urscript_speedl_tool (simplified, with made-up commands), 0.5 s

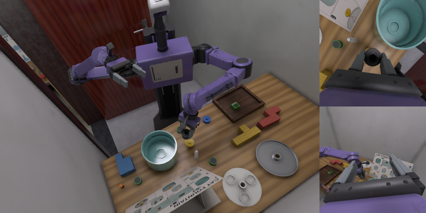R -174 500 536, 74 15 -66, -60 -29 -74, 94. L 22 835 448, -18 96 -23, -78 0 63, 45. Base. Camera 983, -11 79 60, 99 14 0

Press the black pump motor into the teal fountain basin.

right: speedl(in_tool([0.000, 0.000, 0.000, 0.00, 0.00, 0.00]), a=5)
right: rq_move(0)
left: speedl(in_tool([0.178, 0.121, 0.024, 0.00, 0.00, 0.00]), a=5)
left: rq_move(160)
set_base([0.000, 0.000, 0.000])
